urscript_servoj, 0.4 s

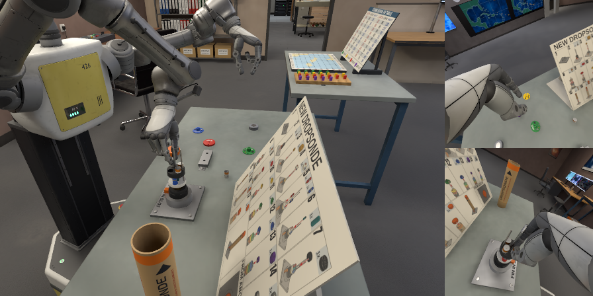R joints 129 25 -125 100 -69 79 -14, 526 -67 152, 18 -2 -98, 9 -100 3, 3, tips 16 36 134, 18 62 136, 7 49 68, -11 47 60. L joints 65 82 -38 126 75 -78 78, 613 286 323, 9 -29 -95, -98 -19 -3, 9, tips 16 -33 134, 17 -69 136, 7 -47 80, -11 -44 71. Torso joints 596. Base. Camera 933 -574 566, -37 77 -52, 90 43 -1
servoj([2.2559, 0.4320, -2.1760, 1.7436, -1.2116, 1.3716, -0.2376]) # right
rq_move(248) # right
set_thumb([0.016, 0.036, 0.134]) # right
set_index([0.018, 0.062, 0.136]) # right
set_middle([0.007, 0.049, 0.068]) # right
set_ring([-0.011, 0.047, 0.060]) # right
servoj([1.1353, 1.4294, -0.6621, 2.2057, 1.3108, -1.3554, 1.3680]) # left
rq_move(233) # left
set_thumb([0.016, -0.033, 0.134]) # left
set_index([0.017, -0.069, 0.136]) # left
set_middle([0.007, -0.047, 0.080]) # left
set_ring([-0.011, -0.044, 0.071]) # left
set_torso([0.596])
set_base([0.000, 0.000, 0.0000])

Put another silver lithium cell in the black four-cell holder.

servoj([2.2439, 0.4236, -2.1792, 1.7455, -1.2205, 1.3621, -0.2235]) # right
rq_move(255) # right
set_thumb([0.018, 0.053, 0.129]) # right
set_index([0.020, 0.046, 0.130]) # right
set_middle([0.007, 0.048, 0.068]) # right
set_ring([-0.011, 0.046, 0.060]) # right
rq_move(232) # left
set_thumb([0.016, -0.032, 0.134]) # left
set_index([0.016, -0.069, 0.136]) # left
set_ring([-0.011, -0.044, 0.072]) # left
